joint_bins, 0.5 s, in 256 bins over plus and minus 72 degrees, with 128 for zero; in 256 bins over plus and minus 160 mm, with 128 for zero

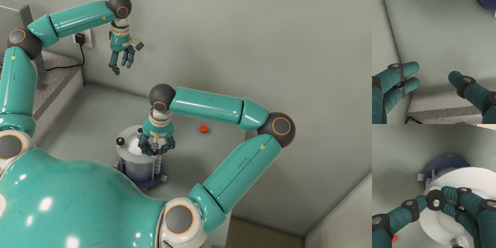R joints 131 59 -70 130 116 -87 -7, 322 -59 200, 1 4 -100, -32 95 3, 14, tips 0 -16 144, 12 17 146, -12 15 146. L joints 129 61 -76 78 -73 105 -137, 561 186 264, 0 0 -100, -100 9 0, 37, tips 0 28 146, 12 -27 146, -12 -26 146. Torso joints 394. Base. Camera -238 -270 999, 65 15 -74, 35 -93 12

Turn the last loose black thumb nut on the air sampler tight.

136 131 119 129 131 135 198 1 128 128 128 128 128 128 128 128 128 128 128 128 128 128 128 128 75 128 128 128 128 128 128 128 128 128 128 128 128 128
